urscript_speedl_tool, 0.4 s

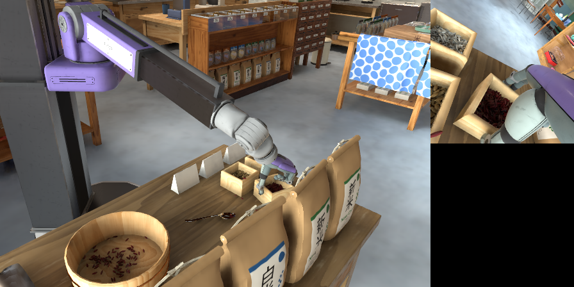R 194 573 815, 0 100 0, 89 0 46, 82, tips 15 0 122, 24 99 120, 6 96 123, -8 28 65, -17 30 57. Camera 1300, 1 47 88, 100 -3 0

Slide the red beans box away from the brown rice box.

speedl(in_tool([-0.010, 0.089, 0.000, 0.00, -0.02, 0.62]), a=5)
rq_move(71)
set_thumb([0.000, 0.000, 0.000])
set_index([0.000, 0.000, 0.000])
set_middle([0.000, 0.000, 0.000])
set_ring([0.000, 0.000, 0.000])
set_little([0.000, 0.000, 0.000])
